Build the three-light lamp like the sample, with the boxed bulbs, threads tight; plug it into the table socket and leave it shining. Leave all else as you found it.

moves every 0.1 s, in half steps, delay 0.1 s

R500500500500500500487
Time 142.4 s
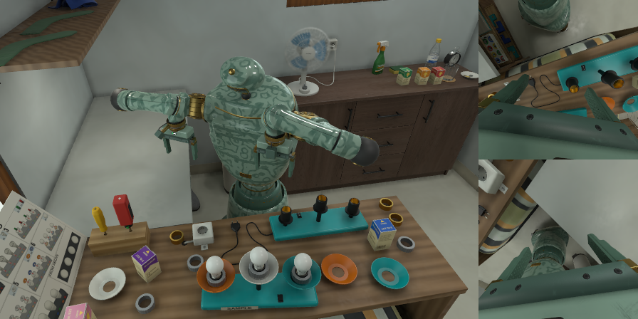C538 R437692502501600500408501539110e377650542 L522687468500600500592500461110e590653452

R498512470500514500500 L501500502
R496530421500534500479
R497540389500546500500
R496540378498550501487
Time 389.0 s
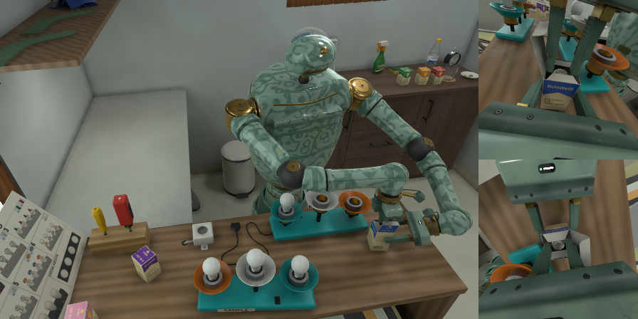C538 R613716429511599500499500400029e535665440 L613726431408538514514499599055e660683492

R500498500501500497500
R500494500500502491500
R503490501500506482500
R504490500500508478500
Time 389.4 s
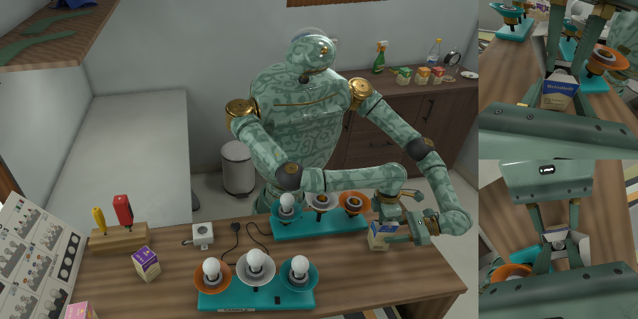C538 R613715429518598499497500400029e532667438 L613726431408538514515499599055e660683492

R503494501500506482500
hold
hold
hold
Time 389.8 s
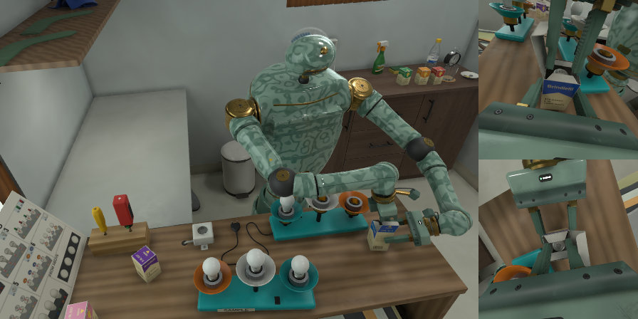C538 R614714429525597499494500400029e528670437 L613726431408538514515499599055e660683492

R499498503
hold
hold
hold
R500502500
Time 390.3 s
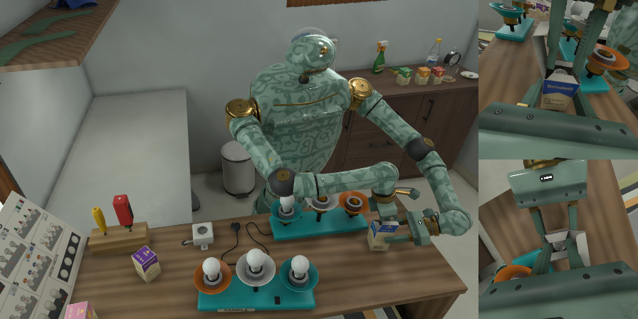C538 R614714429525597499494500400029e528670437 L613726431408538514515499599055e660683492

R500506500499500498500
R501508502
R500510500
R498508501
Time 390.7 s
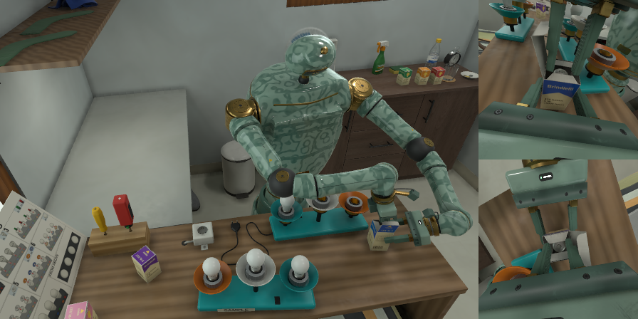C538 R614716429526597498494500400029e528672437 L613726431408538514515499599055e660683492

R492504502500500504500
R491506500502500513500
R496508500501500524500
R497512499502500530500
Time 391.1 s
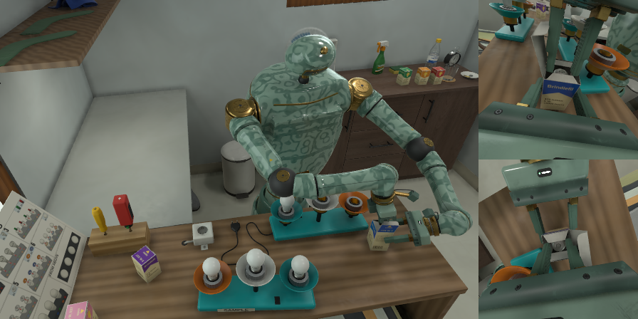C538 R613716429521598499495500400029e532668438 L613726431408538514515499599055e660683492

R497516499502500530500
R502498499498500492500 L500500500
R503484501
hold
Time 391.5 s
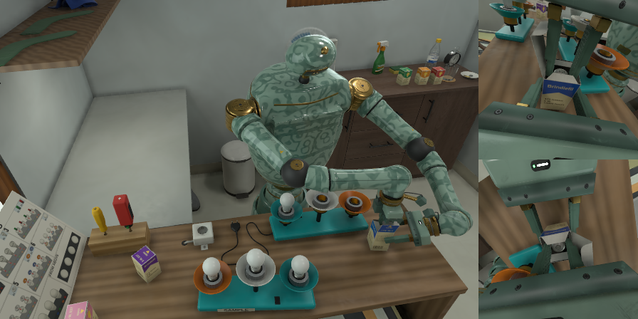C538 R613717429514599500495500400029e533667439 L613726431408537514515499599055e660683492

hold
L501500502500500500497
hold
L498500501
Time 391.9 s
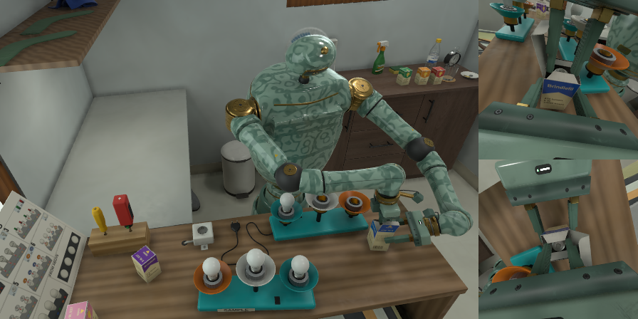C538 R613716429515599499495500400029e533667439 L613726431408538514514499599055e660683492

hold
hold
R501494502499500494500
R503490501501500488500
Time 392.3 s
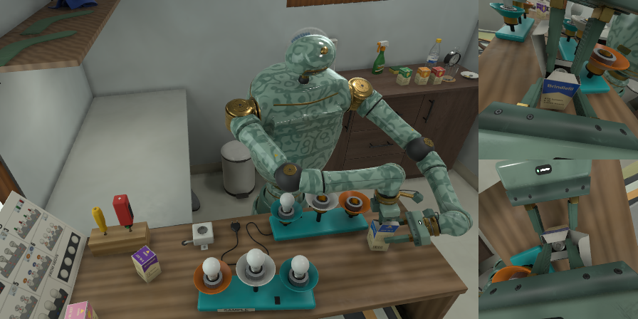C538 R613716429516599499495500400029e532668438 L613726431408538514515499599055e660683492

R503488501500500487500
R503488501498500487500
R500492500500500491500
R500498500500500496500
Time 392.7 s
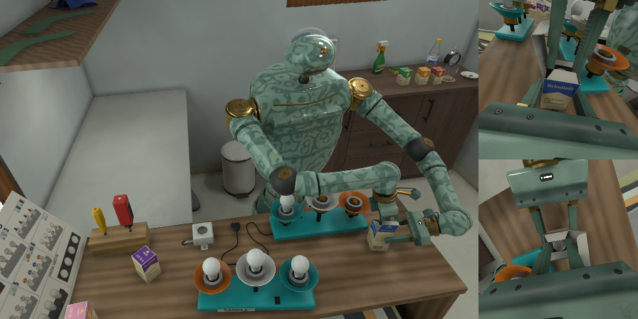C538 R614714429525597499494500400029e528670437 L613727431408538514515499599055e660683492

hold
hold
hold
hold
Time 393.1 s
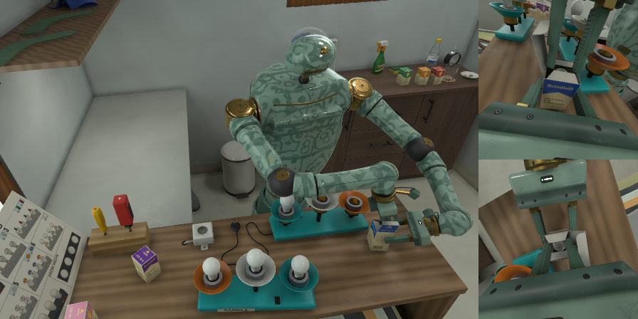C538 R614714429526596499494500400029e528670437 L613727431408538514515499599055e660683492

R500502500
R500506500
R500510500498500501500
R500510500
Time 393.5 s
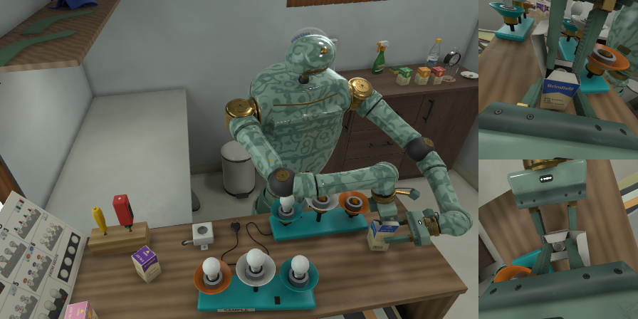C538 R614715429526597499494500400029e528671437 L613727431408538514515499599055e660683492

R501512502
R496512502501500502500
R494508501500502504500
R500500500500500500500 L500500500500500500500
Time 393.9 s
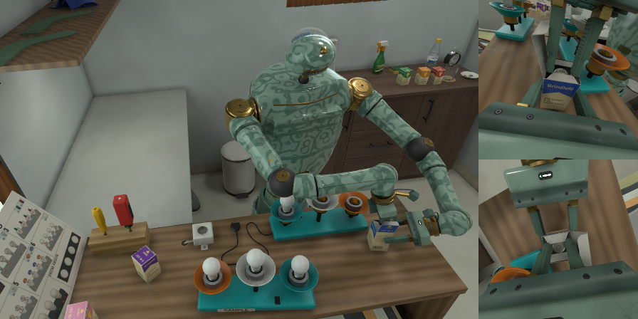C538 R614716429525597498494499400029e528671437 L613727431408538514515499599055e659683492

hold
hold
hold
hold
hold
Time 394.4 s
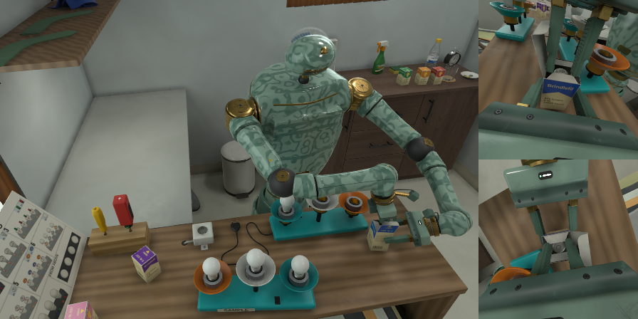C538 R614716429526597498494500400029e528671437 L613727431408538514514499599055e659683492

R503492501500502500500
R503486501
hold
hold
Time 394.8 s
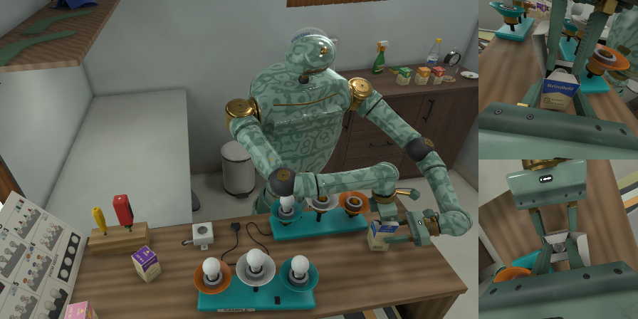C538 R614714429526597498494500400029e529670437 L613727431408538514514499599055e659683492

hold
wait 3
R498504501500502500500
R498508501
R498510501
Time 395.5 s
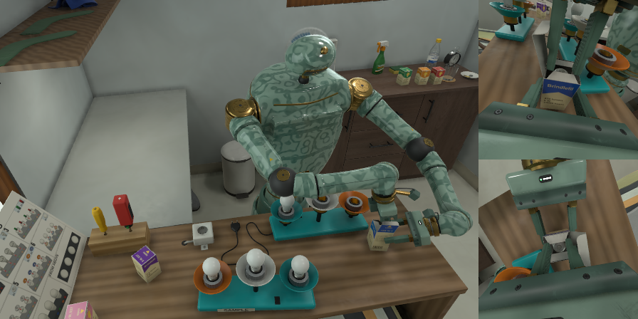C538 R614715429526597498493500400029e529671437 L613727431408538514515499599055e659683492

R497508499
R494506501501500502500
R491506500501500511500
R493508499500500522500
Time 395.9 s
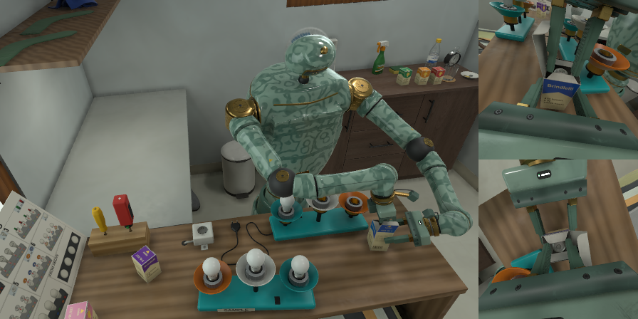C538 R613716429523597498493500400029e529670437 L613727431408538514514499599054e659683492

R497510499502500530500
R499514498503500532500
R500500500499500494500
hold
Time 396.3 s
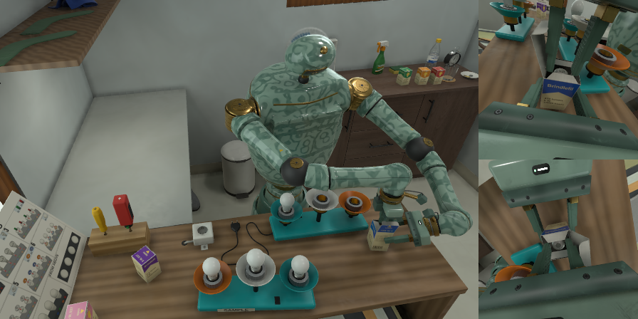C538 R613716430512599500493500400029e535665439 L613727431408537514514499599054e659683492

hold
hold
hold
L498500501500500500497
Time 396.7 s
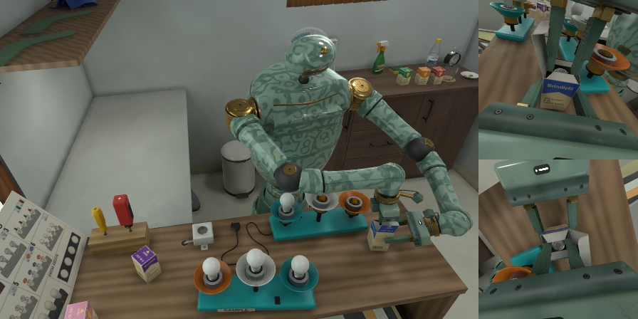C538 R613716429515599499493500400029e533667438 L613727431408538514514499599054e659683492

R500498500499500498500
R503494501499500494500
R504492500500500487500
R504488500499500485500 L498500501
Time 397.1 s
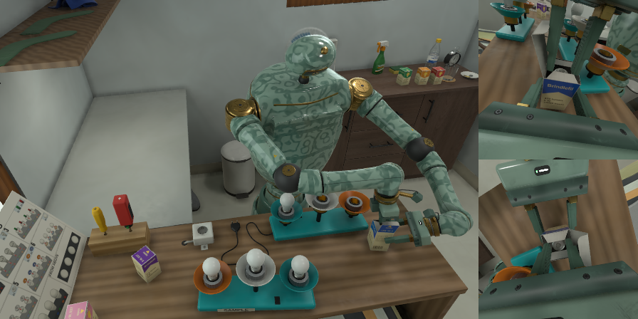C538 R613715429520598499493500400029e531668438 L613727431408537514514499599054e659683492

R503488501498500487500
R502494499500500491500
hold
R498500501500500500500
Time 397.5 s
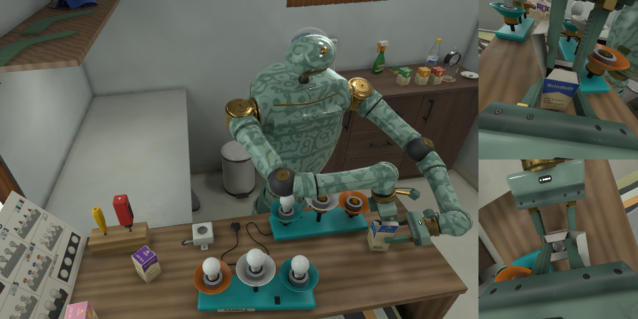C538 R614714429527596498493500400029e528670437 L613727431408537514514499599054e659683492

hold
hold
hold
hold
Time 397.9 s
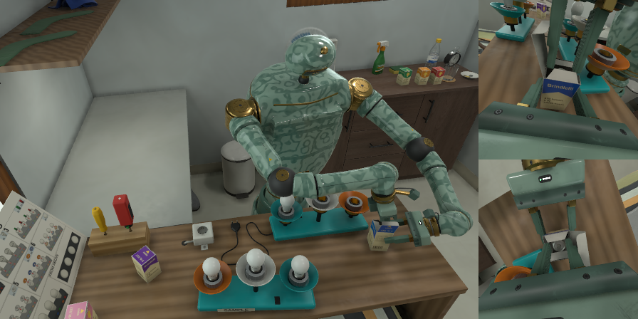C538 R614714429526596498493500400029e528670437 L613727431408537514514499599054e659683492

R500498500
hold
R498500501
R495500503500502500500
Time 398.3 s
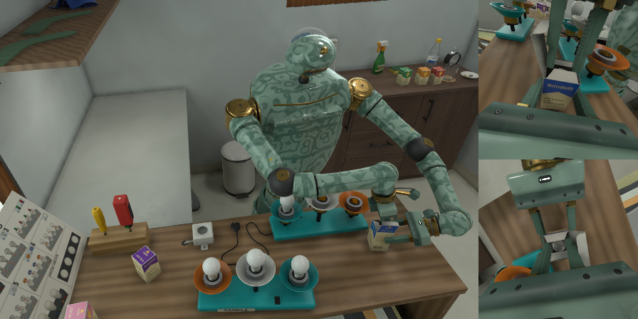C538 R614714429526597498493500400029e528670437 L613727431408537514514499599054e659683492

R494502501498504501500
R496504502
R499506503
R498508501
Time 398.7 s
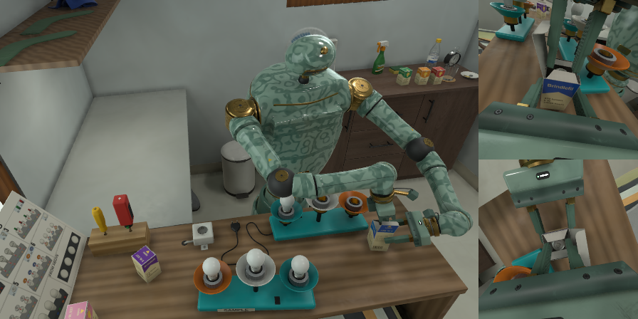C538 R613715429526597497491499400029e527671436 L613727431408537514514499599054e659683492

R496508502501500502500
R494504501502500504500
R494504501501500511500
R494506501503500523500
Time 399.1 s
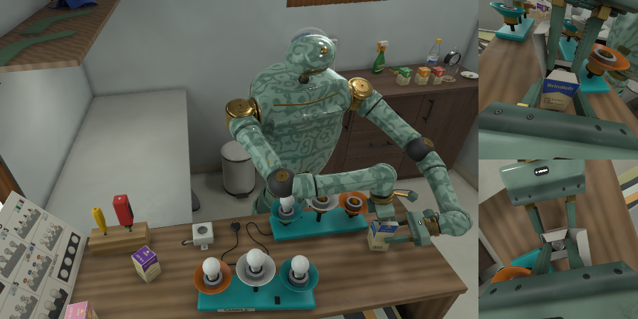C538 R612716429522597498491500400029e529670437 L613727431408537514514499599054e659683492

R496504500503500523500
hold
hold
hold
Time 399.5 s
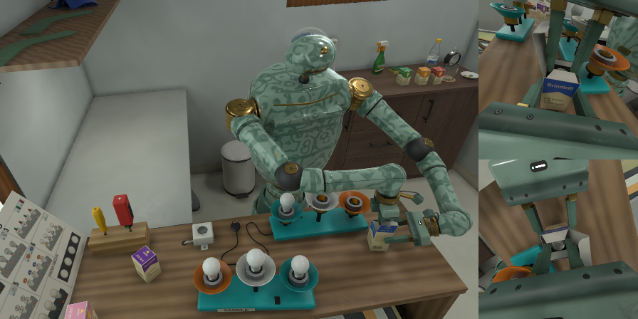C538 R612717429513599499491500400029e534666439 L613726431408537514514499599054e659683492

hold
R497504499499500507500 L503502501499500498497
R497508499501500515500
R497512499500500518500
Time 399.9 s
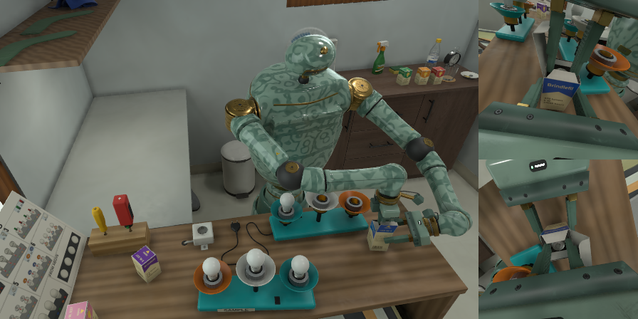C538 R612717429508600499491500400029e536665440 L613726431408538514514499599054e659683492

R499512498501498515500
R497512499501500511500
R499512498
R500512500
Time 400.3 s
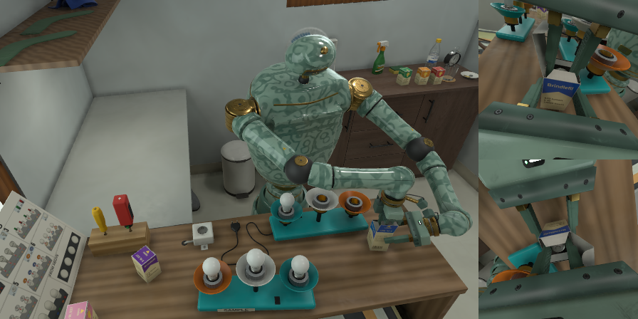C538 R612720429500600500491500400029e541663443 L613727430408538513514499599054e659683492

L501500502
hold
hold
R500500500500498500492
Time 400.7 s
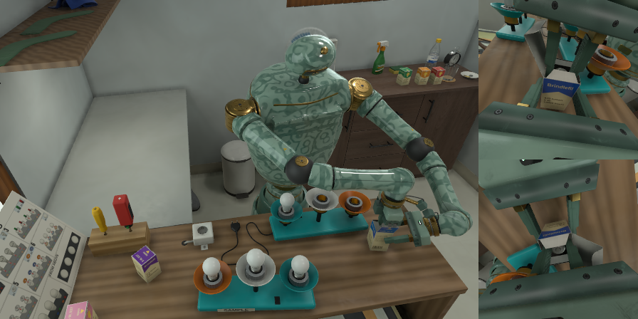C538 R612721429500600500491500400029e541664443 L613727430408538513514499599054e660683492

hold
R500500500500500500500
hold
R500500500500500500494
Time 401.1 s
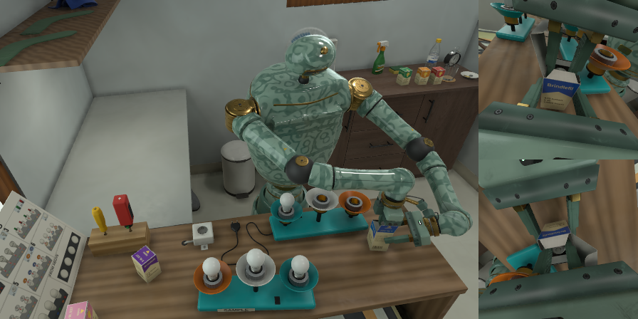C538 R612721429500600500491500400026e542664444 L613727430408538513514499599054e660683492

hold
hold
R501458502
R501416502
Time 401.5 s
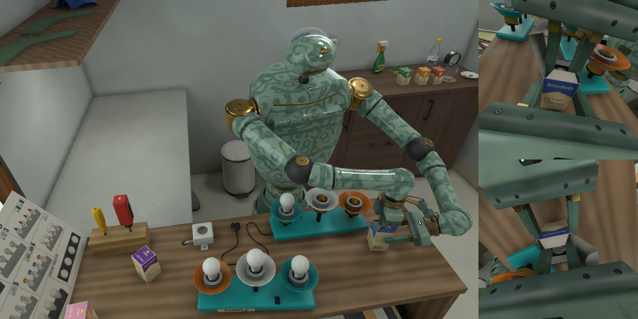C538 R613717429500600500492500400025e542662443 L613727430408538513514499599054e660683492

R501398506
R501400511
R501402515
R500404513
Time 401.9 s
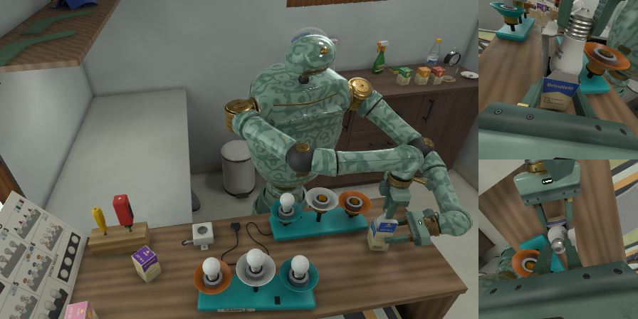C538 R613695431500600500492500400025e542648442 L613727431408538513514499599054e660683492

R499416489
R496434462
R495468437
R493500429
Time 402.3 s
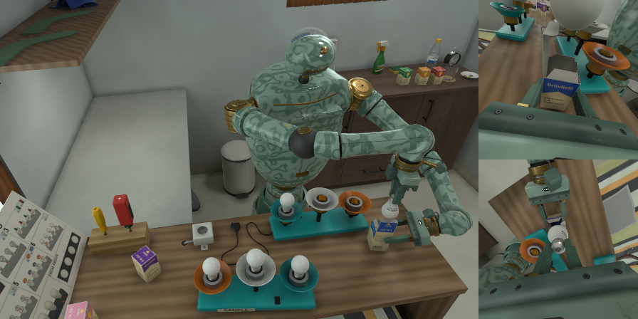C538 R612682424500600501492500400025e545638446 L613727431408538514514499599054e660683492

R496518462
R499522503
R502518535
R503510550
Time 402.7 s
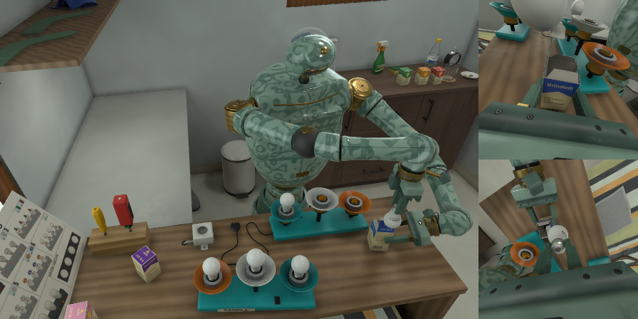C538 R612686422500600500492500400025e544641445 L613727431408538514514499599054e660683492

R503508550
R504512543
R504514534
R501516529
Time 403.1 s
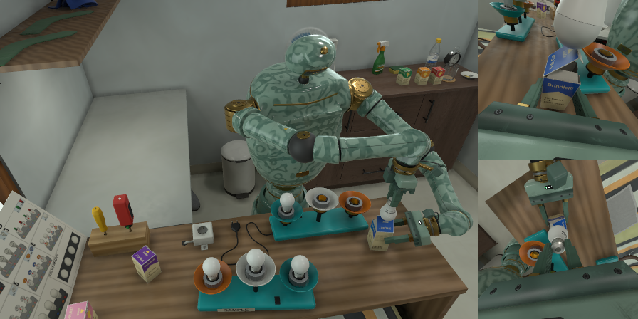C538 R613688431500600499492499400025e542643443 L613727431408538514514499599054e660683492

R501520529
R503526528e502528499
R501530524
R502522517
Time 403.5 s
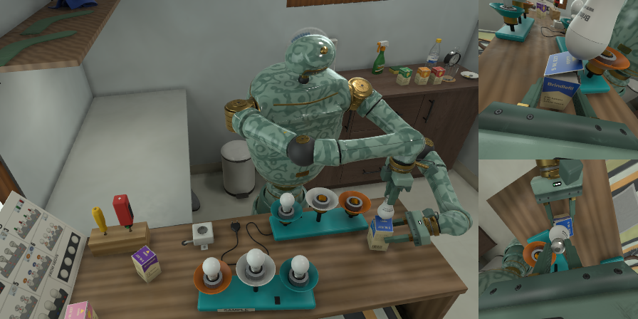C538 R613692436500600500492500400026e542647443 L613727431408538514514499599054e660683492

R501510511
R500508509 L498498501500500500497
R499510507
R499510507
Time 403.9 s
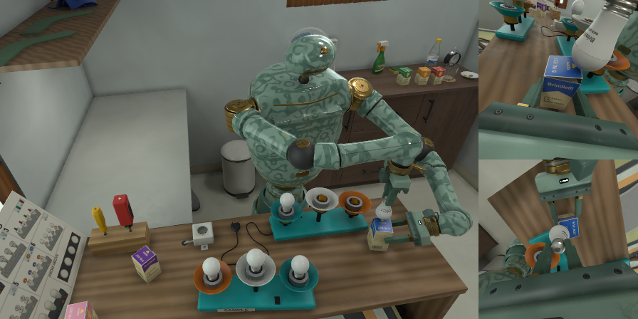C538 R614695438500600500492500400026e542649442 L613727431408538514514499599054e659683492

R501508506
R500506504
R500504504
L500500500
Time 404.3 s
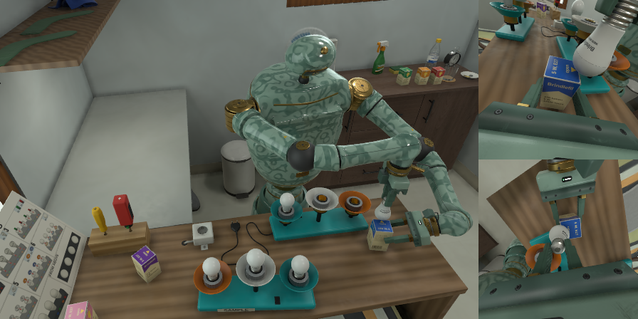C538 R614696439500600500492500400026e542650443 L613727431408538514514499599054e659683492

hold
hold
L499498503500500500518
hold
L500500500
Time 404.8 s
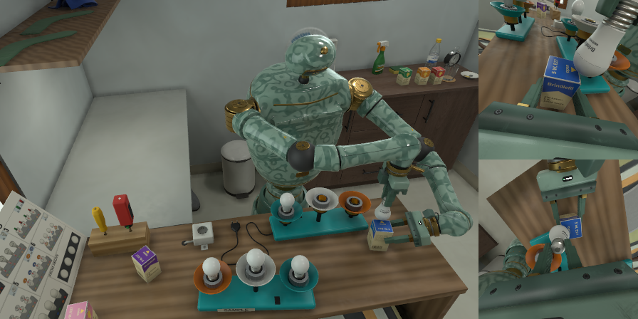C538 R614697439500600500492500400026e542650443 L613727431408538514514499599071e660683492

L500500500
R498494501499500498500
R500466500498498492500
R502438499498496483500
